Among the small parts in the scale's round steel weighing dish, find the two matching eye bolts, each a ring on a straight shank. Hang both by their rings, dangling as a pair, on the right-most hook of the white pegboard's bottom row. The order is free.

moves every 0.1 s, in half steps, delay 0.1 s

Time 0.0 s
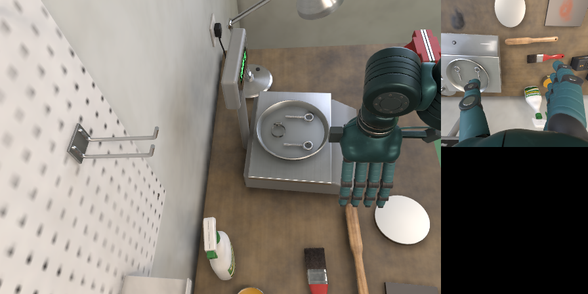C558 R548664333500600500490500400126t500424645i535574647m512574647r488574647l465574647

hold
Ri500503499l500503499
Ri500511495l500511495
Ri500517491l500517491
Ri500519489l500519489
Ri500514491l500514491
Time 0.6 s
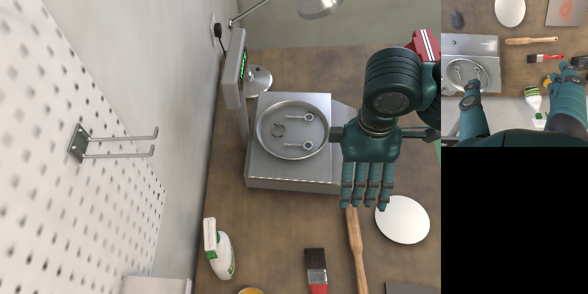C558 R548664333500600500490500400126t500424645i535588640m512574647r488574647l465588640

Ri500512491l500512491
Ri500509493l500509493
hold
Ri500504497l500504497
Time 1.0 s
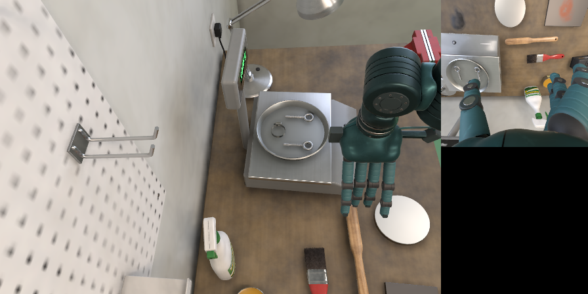C558 R548664333500600500490500400126t500424644i535601630m512574647r488574647l465601630

R500500500500500502500t500504500m500496500r500496500
R500500500501500504500t500507500m500493500r500493500
R502500500504500510500t500510500m500490500r500490500
R502500500505500515500t500511500m500490500r500490500
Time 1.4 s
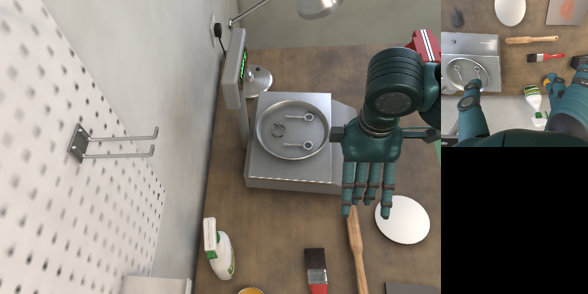C558 R548664333497600501490501400118t500430645i535603629m512567647r488567647l465603629

R498506511504502513500t500510499m500490499r500490499
R485514531t500508499m500489499r500489499
R474526551500504500500t500506500m500489500r500489500
R466532566499506496500t500506499m500489500r500489500
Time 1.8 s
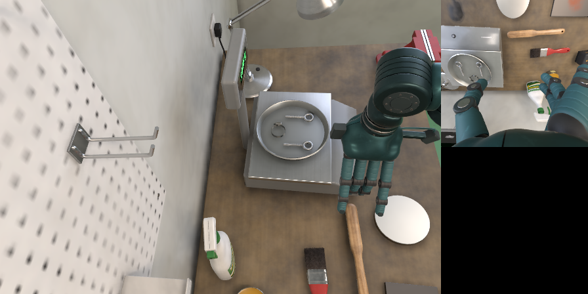C558 R546666338492600503489502401096t500439645i535603629m512554646r488554646l465603629

R461540573499506492500t500507499m500489498r500489498
R462544577499506492500t500508499m500488493r500488493
R462546575497504492500t500509500m500488489r500488489
R463546573497504492500t500510499m500489486r500489486
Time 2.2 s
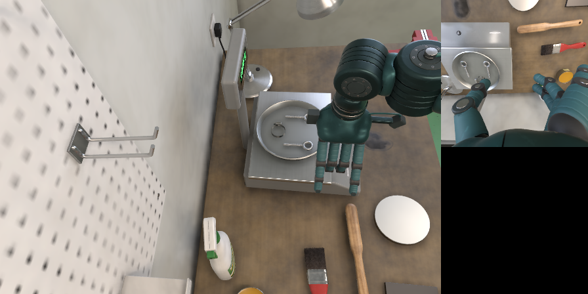C558 R538675353497600501485501401074t500446644i535603629m512538641r488538641l465603629

R463550573t500511496m500490490r500490490
R465552569499502496500t500511493m500490495r500490495
R466556566500502498500t500511490m500490498r500490498
R466562564500502500500t500510487m500489499r500489499
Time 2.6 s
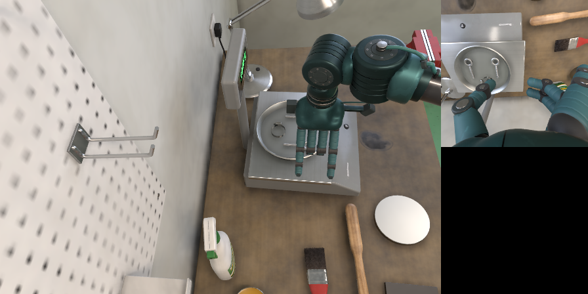C558 R531685367501600500484500401049t500459639i535603629m512526631r488526631l465603629

R470564562t500510489m500494499r500494499
R473568557t500509493m500495500r500495500
R477564546t500508497m500495500r500495500
R482558537t500507500
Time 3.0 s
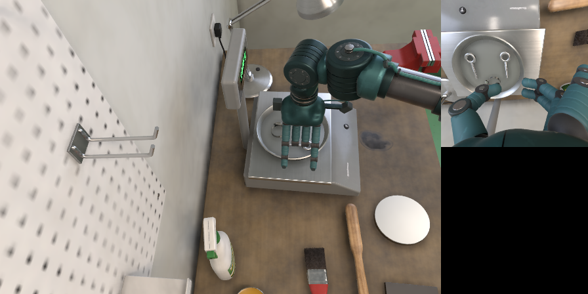C558 R526698378500600500483500401031t500470628i535603629m512519631r488519631l465603629

R484550527t500508501
R489542520t500507500m500499500r500499500
R494532513t500506500
R497520509t500506499
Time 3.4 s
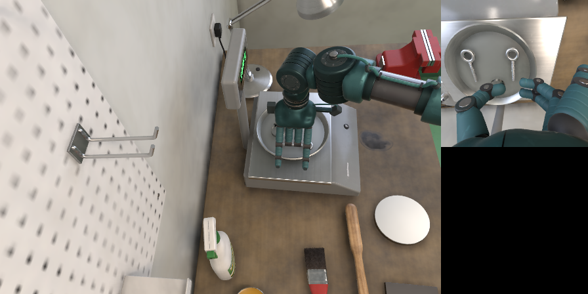C558 R523707383500600500483500401021t500476629i535603629m512516630r488516630l465603629

R499512504t500503500
R498508502t500503498i500498501m500498499r500498499l500498501
Rt500502500i500499500m500500501r500500501l500499500
Rt500502499m500499500r500499500
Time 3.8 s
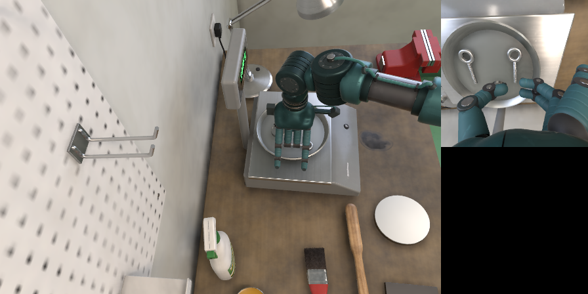C558 R523709384500600500483500401017t500480628i535601630m512515630r488515630l465601630

R500500500t500504499i500498502m500497499r500497499l500498502
Rt500502500i500501500m500501500r500501500l500501500
Rm500501500r500501500
R500502500i500502499l500502499
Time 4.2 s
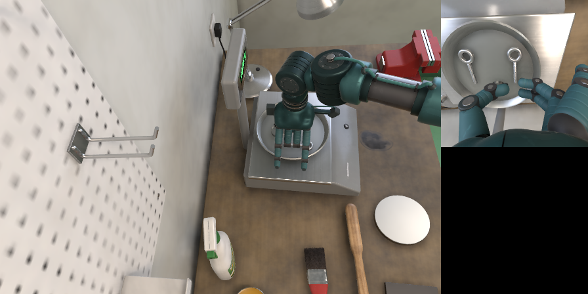C558 R523709384500600500483500401015t500482628i535602630m512515630r488515630l465602630

R500506500
R500514500
R498526500i500501499l500501499
R498536500
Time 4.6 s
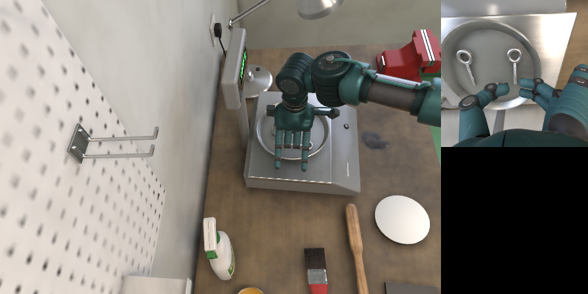C558 R523711384500600500483500401016t500482628i535601630m512516630r488516630l465601630

R500538500
R500530500
R500524500
R500520500
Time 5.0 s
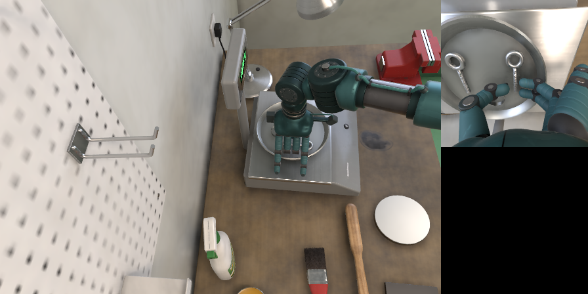C558 R523718384500600500483500401016t500482628i535601630m512516630r488516630l465601630

R500516500
R500512500
hold
hold
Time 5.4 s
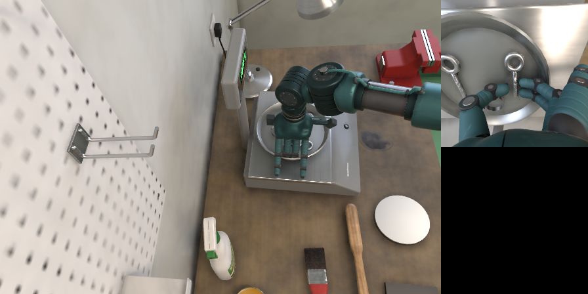C558 R523720384500600500483500401016t500482628i535601630m512516630r488516630l465601630

hold
Rt500502500m500498500r500498500
Rt500505500m500495500r500495500
hold
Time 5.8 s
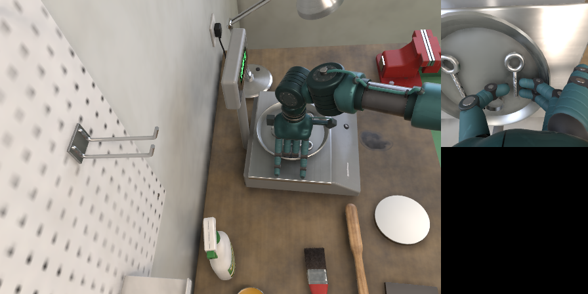C558 R523720384500600500483500401013t500483628i535601630m512514630r488514630l465601630

Rm500495500r500495500
Rt500504500m500495500r500495500
Rm500495500r500495500
Rt500504500m500495500r500495500
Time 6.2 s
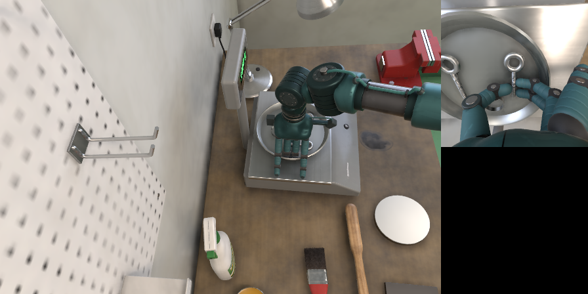C558 R523720384500600500483500401003t500487628i535601630m512509631r488508630l465601630

Rt500500499m500499500r500500499
Rt500501498i500500499m500499498r500500499l500500499
Rt500502498i500497503m500498498r500499499l500497503
R500500500t500503498i500495504m500497498r500498499l500495504
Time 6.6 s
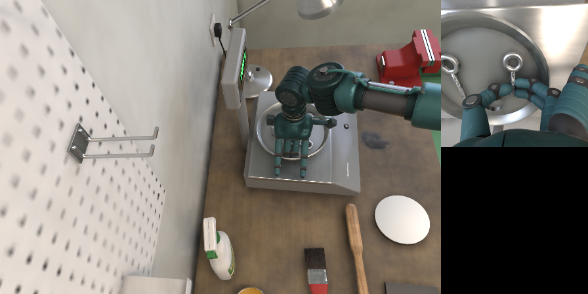C558 R523720384500600500483500401002t500487628i535599632m512508630r488507630l465599632

R500494500i500495504l500495504
R500486500t500504498i500495504r500497499l500495504
R500480500i500493505l500493505
R500476500
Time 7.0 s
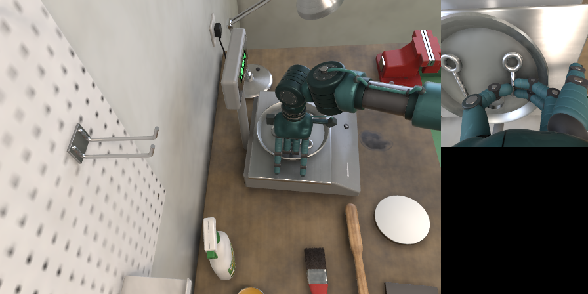C558 R523718384500600500483500401002t500487628i535593637m512507630r488507630l465593637

R502472500502508502500
R502466498503516506500i500496502l500496502
R505458493504528510500i500496502l500496502
R506454489504534512500i500496503l500496503
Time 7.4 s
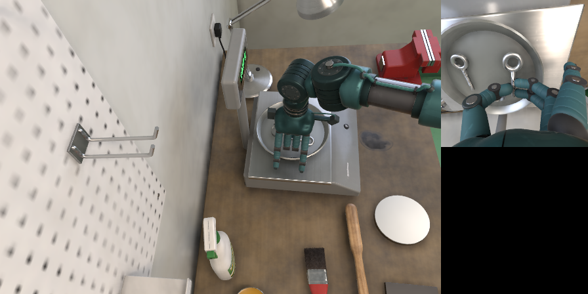C558 R523712383497600502473501404002t500487628i535587641m512507630r488507630l465587641

R510454484504538512500i500495503l500495503
R510458484504536512500
R508464487504532512500i500500499l500500499
R506474489501524508500i500500499m500498499l500500499
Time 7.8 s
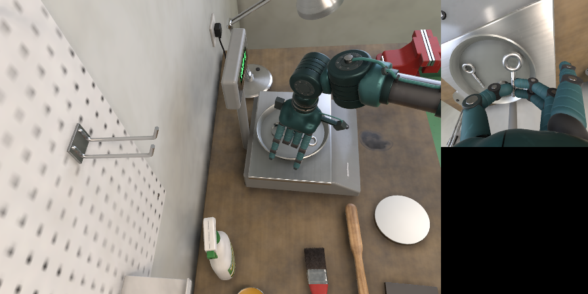C558 R525703380489599506450500413002t500487628i535582643m512507630r488507630l465582643

R503486493i500499500l500499500
R502494498500504502500i500495502l500495502
hold
hold
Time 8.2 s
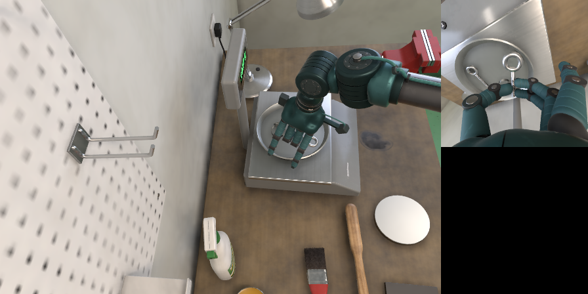C558 R525701379488599508445499416002t500487628i535580644m512508630r488507630l465580644

R500500500
R501494496500504500500
R503484491501510504500
R505468483501518508500
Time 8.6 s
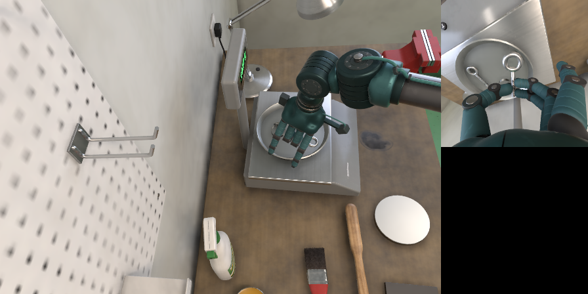C558 R525700379487599508443499418002t500487628i535579644m512508630r488507630l465579644

R506454475500526512500
R505440467501532516500
R504434465499536518500
R504432461497536519500
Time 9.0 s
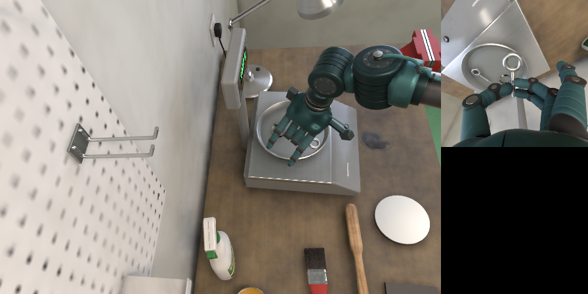C558 R526689373479597512427493432002t500487628i535579644m512508630r488507630l465579644

R504432461495536519500i500499501m500498500r500496498l500499501
R501432459495536521500
R499430460494536523500
R498432460493534521500
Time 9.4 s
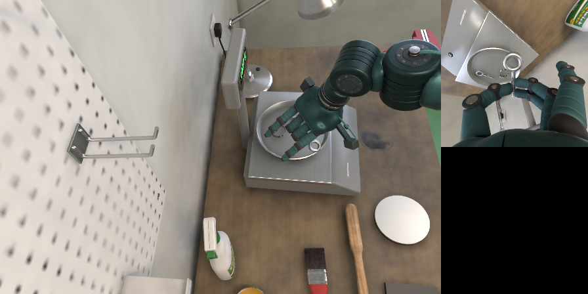C558 R526676365469594515415479452002t500487628i535578645m512508631r488507630l465578645

R496430460491534522500
R493432459489532522500
R493432459488532524500
R493434459486532525500
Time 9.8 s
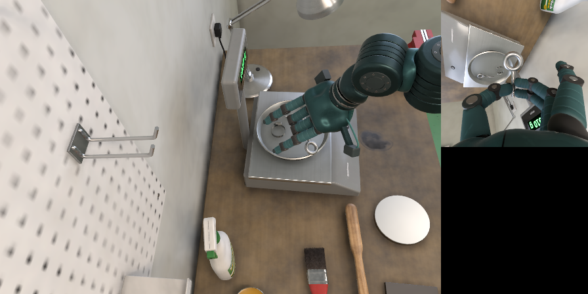C558 R525662357458589518411463475002t500487628i535578645m512507631r488507630l465578645

R493432457486532525500
R489434459484530525500
R489434457482528525500
R487434460482528523500
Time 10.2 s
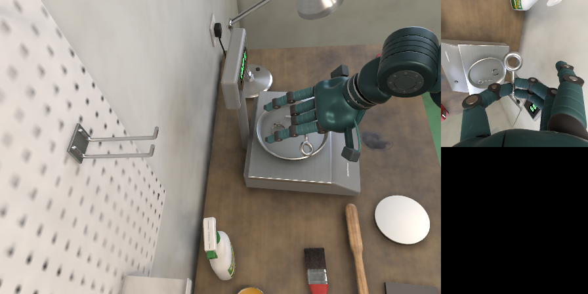C558 R523648349447583519415447499002t500487628i535578645m512507631r488507630l465578645

R487434458480526524500
R485436458478526524500
R485436458478526524500
R483436458476524524500
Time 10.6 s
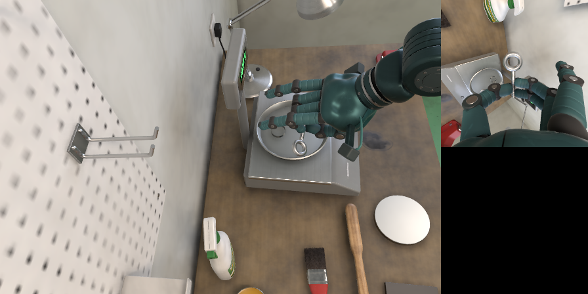C558 R520635340438576518427435522002t500487628i535578645m512507631r488507630l465578645

R483438460476524524500
R481436460474522525500
R479438457473522523500
R479440461471520523500
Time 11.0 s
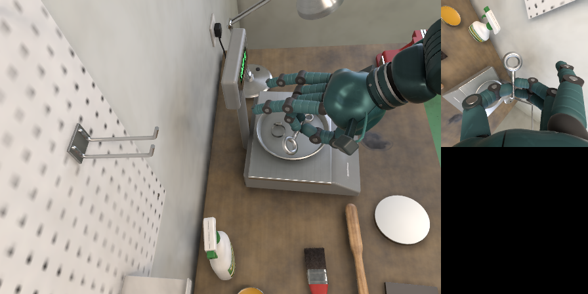C558 R516622332429568516443431545002t500487628i535578645m512507631r488507630l465578645

R477442459469520523500
R477440461469518523500
R473440460469518521500
R473442462469516521500
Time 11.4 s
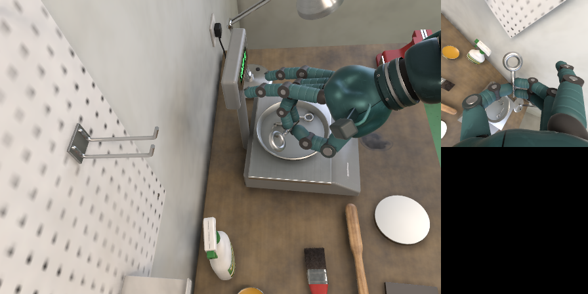C558 R511610324421560512461435566002t500487628i535578645m512507631r488507630l465578645

R472446462467516522500
R472446464465514522500
R470444462465514520500
R466446463465514520500
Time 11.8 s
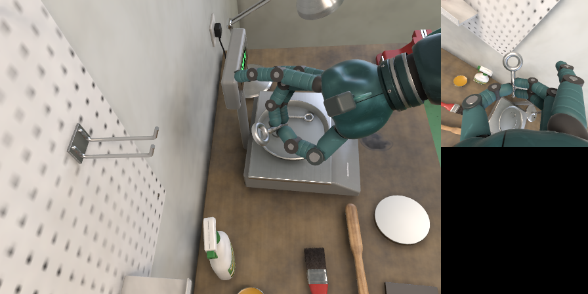C558 R505599317414551508478449583002t500487628i535578645m512507631r488507630l465578645

R464448463464512518500
R464450465464512518500t500503499m500497498
R460452466464510518500
R458454464462510518500
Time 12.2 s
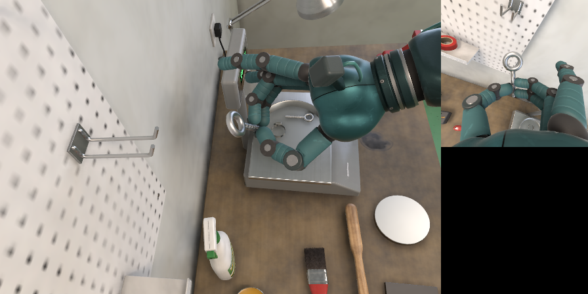C558 R498588309409541504490469595002t500487629i535578645m512507631r488507630l465578645

R455458471462510518500
R453464473466508516500
R458470478470506513500
R465480485477504510500t500504498r500496498
